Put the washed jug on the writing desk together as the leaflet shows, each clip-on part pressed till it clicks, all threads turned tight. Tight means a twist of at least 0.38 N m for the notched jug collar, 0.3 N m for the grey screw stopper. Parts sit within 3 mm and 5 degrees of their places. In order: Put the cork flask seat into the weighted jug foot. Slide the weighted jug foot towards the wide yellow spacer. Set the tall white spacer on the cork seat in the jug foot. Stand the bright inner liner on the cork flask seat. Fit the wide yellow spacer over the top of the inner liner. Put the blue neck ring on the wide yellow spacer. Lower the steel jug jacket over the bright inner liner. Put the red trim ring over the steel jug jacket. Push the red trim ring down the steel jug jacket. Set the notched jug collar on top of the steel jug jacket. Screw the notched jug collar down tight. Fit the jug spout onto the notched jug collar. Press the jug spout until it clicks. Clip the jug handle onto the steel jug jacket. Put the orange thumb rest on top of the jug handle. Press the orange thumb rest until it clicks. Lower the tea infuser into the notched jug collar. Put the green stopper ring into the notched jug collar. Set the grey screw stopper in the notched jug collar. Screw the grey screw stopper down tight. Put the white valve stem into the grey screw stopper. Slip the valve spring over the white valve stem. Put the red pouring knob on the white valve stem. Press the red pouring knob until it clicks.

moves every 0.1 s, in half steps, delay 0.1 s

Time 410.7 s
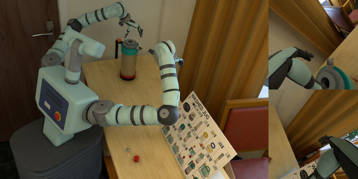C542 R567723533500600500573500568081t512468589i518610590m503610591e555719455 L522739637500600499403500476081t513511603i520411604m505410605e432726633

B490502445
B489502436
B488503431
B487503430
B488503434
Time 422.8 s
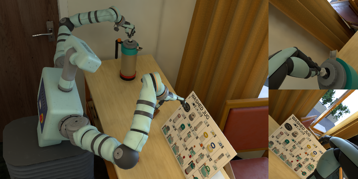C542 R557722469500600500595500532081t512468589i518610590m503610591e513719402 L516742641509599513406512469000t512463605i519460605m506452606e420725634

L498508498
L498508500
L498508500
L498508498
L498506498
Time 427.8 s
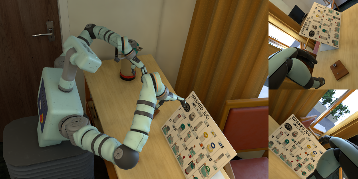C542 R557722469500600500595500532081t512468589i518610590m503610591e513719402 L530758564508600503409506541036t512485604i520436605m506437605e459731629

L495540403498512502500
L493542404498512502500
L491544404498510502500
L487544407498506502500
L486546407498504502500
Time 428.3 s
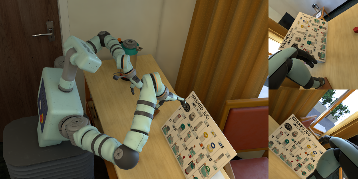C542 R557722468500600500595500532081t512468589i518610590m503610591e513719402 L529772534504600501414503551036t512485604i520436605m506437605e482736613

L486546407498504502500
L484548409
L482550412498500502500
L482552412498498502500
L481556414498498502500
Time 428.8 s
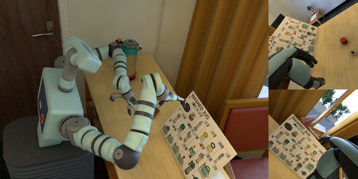C542 R557722468500600500595500532081t512468589i518610590m503610591e513719402 L525787508501600501415501553036t512485604i520436605m506437605e497742591

L480560418498494500500
L480562422498490500500
L483564436498488500500
L486564452498486500500
L491554473498488498500
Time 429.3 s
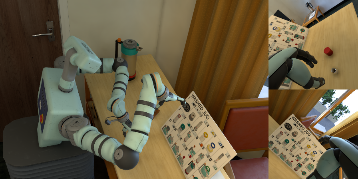C542 R557722468500600500595500532081t512468589i518610590m503610591e513719402 L521803488500600501412500547036t512485604i520436605m506437605e502750573

L496538493500494498500
L498520500500498500500
hold
hold
hold
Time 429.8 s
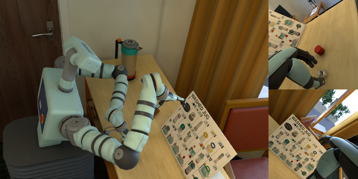C542 R557722468500600500595500532081t512468589i518610590m503610591e513719402 L520812484500600500409500542036t512485604i520436605m506437605e502756568

hold
hold
L497496505
hold
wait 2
L496508501t500495500i500505500m500505500
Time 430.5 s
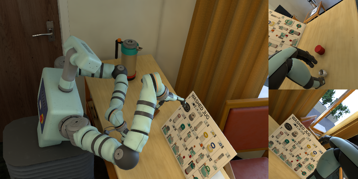C542 R557722468500600500595500532081t512468589i518610590m503610591e513719402 L520812485500600500409500542036t512485604i520436605m506437605e502756568

L496518501
L496520503t500495500i500505500m500505500
L498516502t500496500i500505500m500505500
L498508500t500496500i500505500m500505500
Lt500496500i500505500m500505500
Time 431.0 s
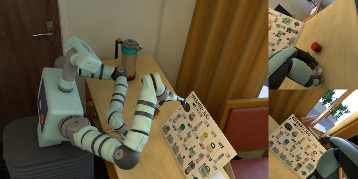C542 R557722468500600500595500532081t512468589i518610590m503610591e513719402 L520817485500600500409500542022t513479605i520444605m506444605e502760568

Lt500496500i500505500m500505500
Lt500496500i500505500m500505500
Lt500496500i500505500m500505500
Lt500495500i500505500m500505500
Lt500500499i500506500m500501500
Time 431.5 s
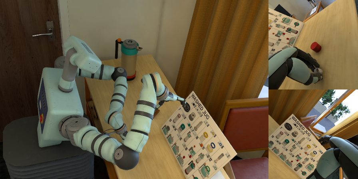C542 R557722468500600500595500532081t512468589i518610590m503610591e513719402 L520817485500600500409500542012t513475605i520451606m506451606e502760568

Lt500495499i500502499m499502499
Lt501491497i499503498m499503498
Lt501489497
Li499504498m500504498
Lt501491498
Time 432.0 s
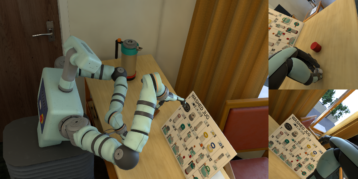C542 R557722468500600500595500532081t512468589i518610590m503610591e513719402 L520817485500600500409500542010t513473604i520451605m505451605e502760568

hold
hold
L498484502
L499472506500498500500
L503464524500492498500
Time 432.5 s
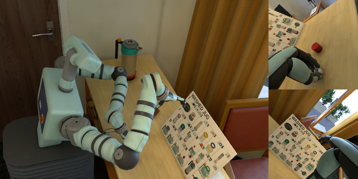C542 R557722468500600500595500532081t512468589i518610590m503610591e513719402 L520814485500600500409500541010t513473604i520451605m506451605e502758569

L507460544500484500500
L511452563500478500500
L516442578500476500500
L517436584500476500500
L517436586500474502500
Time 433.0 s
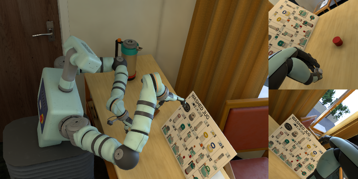C542 R557722468500600500595500532081t512468589i518610590m503610591e513719402 L524801503500600499403500523009t513473604i520451605m506451605e500747583

L519434586502476502500
L519434586502478500500
L517434586500478500500
L515434587500480500500
L513434587502482500500
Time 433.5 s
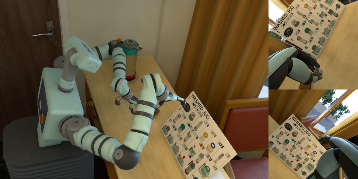C542 R557722468500600500595500532081t512468589i518610590m503610591e513719402 L528785524500600499400500504009t513473604i520451605m506451605e493735597

L511434587502486502500
L509436588502488502500
L508438590500490500500
L504440591500494500500
L500442594502496500500
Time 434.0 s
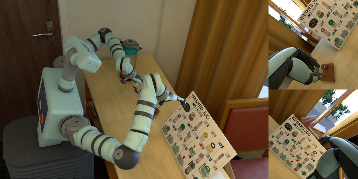C542 R557722468500600500595500532081t512468589i518610590m503610591e513719402 L532767551500600500400500492009t513473604i520451605m506451605e475725617

L496446595
L494450595500500500500
L491454596500504500500
L487456598500506500500
L485460599502510500500
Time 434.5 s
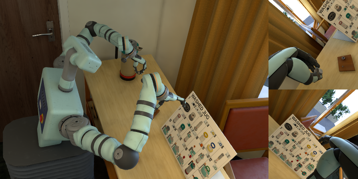C542 R557722468500600500595500532081t512468589i518610590m503610591e513719402 L530755575500600500400500493009t513473604i520451605m506451605e459724627

L483464599502512502500
L482468602500514502500
L480472602500516500500
L477474600502518500500
L477476600502520500500
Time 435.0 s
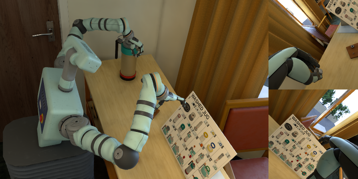C542 R557722469500600500595500532081t512468589i518610590m503610591e513719402 L526746603500600499400500506009t513473604i520451605m506451605e440726634

L478480602502522500500
L476482603502522500500
L475488599500524500500
L478492592502524500500
L482498573502520502500
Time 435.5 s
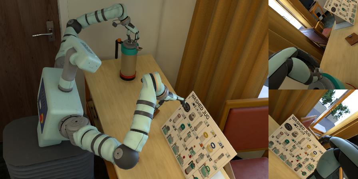C542 R557722469500600500595500532081t512468589i518610590m503610591e513719402 L519742634501600499404501530009t513473604i520451605m506451605e431728635

L486504552502514502500
L491512528502508500500
L496516509502504500500
L498510500
L498502498
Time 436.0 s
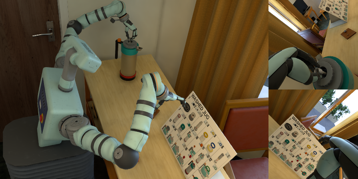C542 R557722469500600500595500532081t512468589i518610590m503610591e513719402 L517745642500600500407500537009t513473604i520451605m506451605e431729636

hold
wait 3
L499496496
L499496494
hold
hold
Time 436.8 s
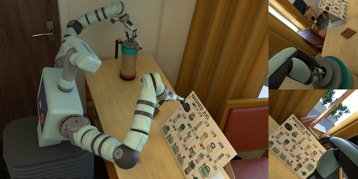C542 R557722469500600500595500532081t512468589i518610590m503610591e513719402 L517746642500600500407500537009t513473604i520451605m506451605e431730636

hold
L498498498
L498500498
L498502498
L498504498
L498506498
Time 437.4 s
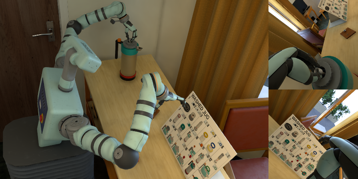C542 R557722469500600500595500532081t512468589i518610590m503610591e513719402 L517746642500600500407500537009t513473604i520451605m506451605e431730636

L498508498
hold
hold
hold
Lt501496499i499502499m500502499
Lt500501500i500499500m500499500
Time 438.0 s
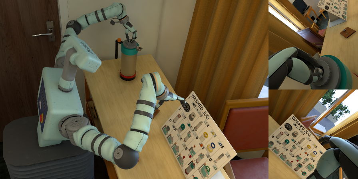C542 R557722469500600500595500532081t512468589i518610590m503610591e513719402 L517748642500600500407500537009t513473604i520451605m506451605e430730636

hold
Lt500502500i500498500m500498500
Lt500502500i500498500m500498500
Lt500503500i500497500m500497500
Lt500504500i500494500m500493500
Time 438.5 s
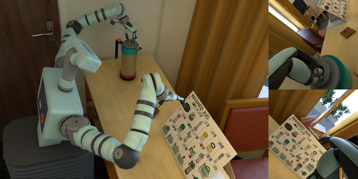C542 R557722469500600500595500532081t512468589i518610590m503610591e513719402 L517748642500600500407500537015t513476605i520449605m506449605e430730636

Lt500503500
Lt500501500
hold
hold
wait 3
L500486498
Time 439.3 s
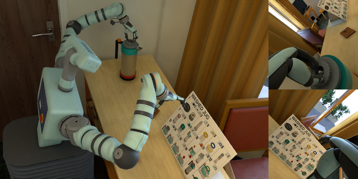C542 R557722469500600500595500532081t512468589i518610590m503610591e513719402 L517748642500600500407500537024t513479605i520443605m506442605e430730636

L500470498
L498462498
L498460498
L498472498
L498488498
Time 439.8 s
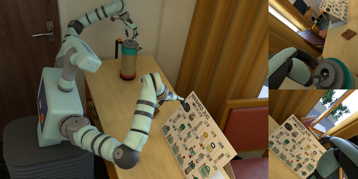C542 R557722469500600500595500532081t512468589i518610590m503610591e513719402 L517740642500600500407500537024t513479605i520443605m506442605e433729635

hold
L498496498
hold
L500498490t500505500i500494500m500495500
L502502477t500511500i500489500m500489500
L505508456500498500500t500511500i500489500m500489500
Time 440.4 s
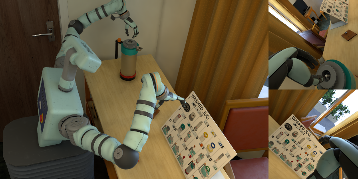C542 R557722469500600500595500532081t512468589i518610590m503610591e513719402 L517740640500600500407500537029t513481605i520440605m506440605e433729635

L509514433498494500500
L511518414e494496499
L513522404500498500500
L514526397
L514528397
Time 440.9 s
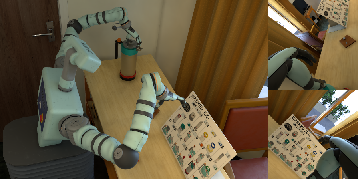C542 R557722469500600500595500532081t512468589i518610590m503610591e513719402 L521746619499600501406499534047t512490605i520431605m506430605e432728635

L512530398
L512530398500500498500
L510530398
L508530398
L509532400498502500500
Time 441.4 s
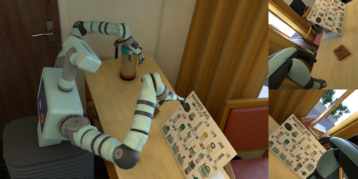C542 R557722469500600500595500532081t512468589i518610590m503610591e513719402 L525755591500600501406500533047t512490605i520431605m506430605e440730635

L509534400
L509534400498504498500
L509534400500504498500
L507536401500504500500
L505536401500506500500
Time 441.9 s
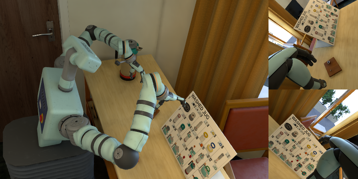C542 R557722469500600500595500532081t512468589i518610590m503610591e513719402 L528767560500600501407499536047t512490605i520431605m506430605e462733628

L505536401498506498500
L503538402498506498500
L503538402500508498500
L503538404500508500500
L501540404498508500500
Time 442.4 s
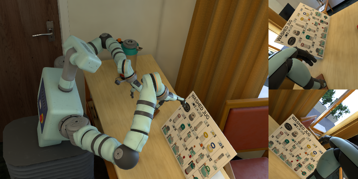C542 R557722468500600500595500532081t512468589i518610590m503610591e513719402 L530777536500600501409500542047t512490605i520431605m506430605e479737616

L501540404498510498500
L502540406500510498500
L499540404500510498500
L499540404498512498500
L499542404498512500500
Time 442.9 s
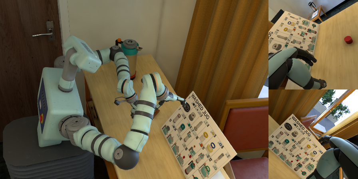C542 R557722468500600500595500532081t512468589i518610590m503610591e513719402 L531790505500600500414500551047t512490605i520431605m506430605e497745591

L500542406500512500500
L500542406500514498500
L498542409498512498500
L499540413498510498500
L499536423498508498500
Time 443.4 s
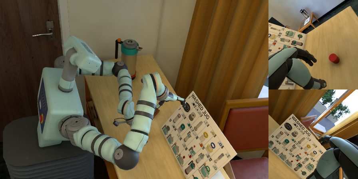C542 R557722468500600500595500532081t512468589i518610590m503610591e513719402 L531802482499600500420499560047t512490605i520431605m506430605e502753572

L498528439500506498500
L498522462
L499520484
L500512498
L500502502498502500500
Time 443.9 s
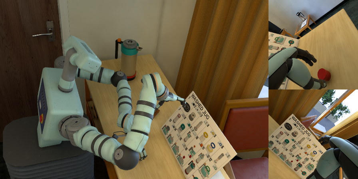C542 R557722468500600500595500532081t512468589i518610590m503610591e513719402 L531810469500600501422500563047t512490605i520431605m506430605e502759558

L498498502
hold
hold
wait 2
L497496505
hold
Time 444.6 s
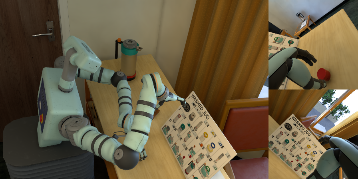C542 R557722468500600500595500532081t512468589i518610590m503610591e513719402 L531810470500600500423500563047t512490605i520431605m506430605e502760558

hold
L498500500t500499500i500501500m500501500
L496510503t500494500i500505500m500505500
L496518503
L498522502500498498500i500505500m500505500
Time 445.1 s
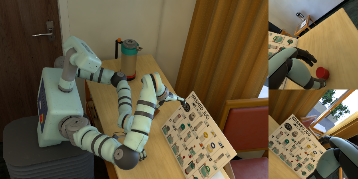C542 R557722468500600500595500532081t512468589i518610590m503610591e513719402 L531812470500600500422500563042t513488605i520434605m506433605e502761558

L498520502t500496500i500505500m500505500
L496510501t500496500i500505500m500505500
L496500501t500496500i500505500m500505500
Lt500495500i500505500m500505500
Lt500495500i500505500m500505500
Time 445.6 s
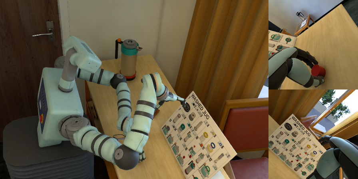C542 R557722468500600500595500532081t512468589i518610590m503610591e513719402 L531816470500600500422500563028t513482605i520441605m506440605e501764558

Lt500495500i500505500m500505500
Lt500499500i499501500m500501500
Lt501493498i499502499m500503498
Lt501487497i499504499m499505498
Lt501483495i499507498m499507497
